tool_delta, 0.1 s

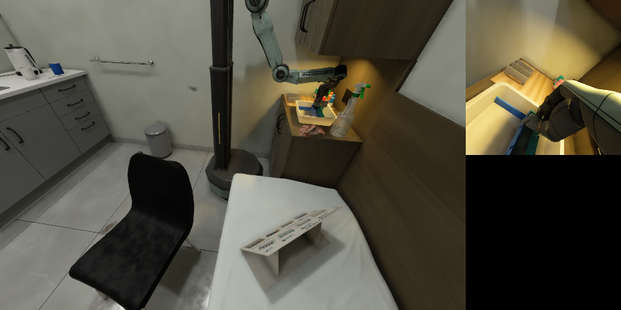R 653 449 1251, -1 100 8, 21 -7 97, 0, tips 19 47 148, 31 63 150, 9 65 149, -14 51 68. Base. Camera 1375, 2 62 78, 100 -3 0

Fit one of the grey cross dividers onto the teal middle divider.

R500499514499501501500t503520493i497490496m499492496r500499501 B500500500
